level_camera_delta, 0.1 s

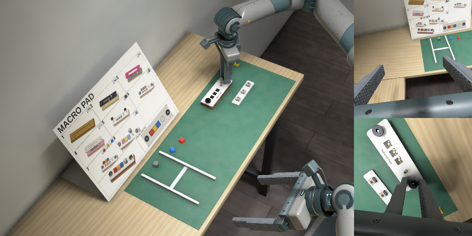R 117 1387 1354, 0 100 0, -29 0 96, 26. L 131 1102 667, -72 58 37, 50 7 86, 128. Base. Camera 1423, -3 76 64, 100 4 0

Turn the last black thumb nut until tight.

R500499500500425500500 L500500500500500500500 B500500500
